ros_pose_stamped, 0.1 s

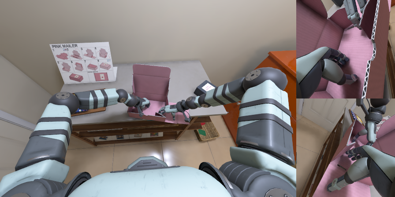R 418 -150 829, -14 13 -98, 37 93 7, 81, tips 13 -11 103, 18 90 104, 4 90 105, -11 90 102. L 498 -10 817, -4 4 -100, -65 76 6, 40, tips 12 -13 105, 18 -65 106, 3 -66 105, -11 -66 102. Base. Head -4 56. Camera 123 -6 1497, 56 -4 -83, -7 -100 0
right_pose: {position: {x: 0.4178, y: -0.1499, z: 0.8286}, orientation: {x: -0.185, y: -0.978, z: -0.053, w: 0.081}}
right_gripper: {position: 0.0806}
right_thumb: {thumb_x: 0.0125, thumb_y: -0.0110, thumb_z: 0.1031}
right_index: {index_x: 0.0182, index_y: 0.0901, index_z: 0.1039}
right_middle: {middle_x: 0.0035, middle_y: 0.0901, middle_z: 0.1052}
right_ring: {ring_x: -0.0105, ring_y: 0.0896, ring_z: 0.1018}
left_pose: {position: {x: 0.4977, y: -0.0097, z: 0.8166}, orientation: {x: 0.345, y: -0.938, z: -0.025, w: 0.012}}
left_gripper: {position: 0.0401}
left_thumb: {thumb_x: 0.0120, thumb_y: -0.0131, thumb_z: 0.1048}
left_index: {index_x: 0.0176, index_y: -0.0653, index_z: 0.1056}
left_middle: {middle_x: 0.0033, middle_y: -0.0663, middle_z: 0.1054}
left_ring: {ring_x: -0.0105, ring_y: -0.0658, ring_z: 0.1023}
base: {forward: 0.0000, left: 0.0000, turn_left: 0.000}
head: {pan: -0.070, tilt: 0.976}

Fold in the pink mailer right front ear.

right_pose: {position: {x: 0.4219, y: -0.1718, z: 0.8288}, orientation: {x: -0.219, y: -0.973, z: -0.050, w: 0.057}}
right_thumb: {thumb_x: 0.0126, thumb_y: -0.0108, thumb_z: 0.1030}
right_index: {index_x: 0.0181, index_y: 0.0904, index_z: 0.1038}
right_middle: {middle_x: 0.0027, middle_y: 0.0905, middle_z: 0.1054}
right_ring: {ring_x: -0.0115, ring_y: 0.0907, ring_z: 0.1017}
left_pose: {position: {x: 0.4926, y: -0.0030, z: 0.8008}, orientation: {x: 0.343, y: -0.938, z: -0.046, w: 0.020}}
left_gripper: {position: 0.0402}
left_thumb: {thumb_x: 0.0121, thumb_y: -0.0132, thumb_z: 0.1048}
left_index: {index_x: 0.0176, index_y: -0.0645, index_z: 0.1060}
left_middle: {middle_x: 0.0033, middle_y: -0.0673, middle_z: 0.1070}
left_ring: {ring_x: -0.0105, ring_y: -0.0665, ring_z: 0.1022}
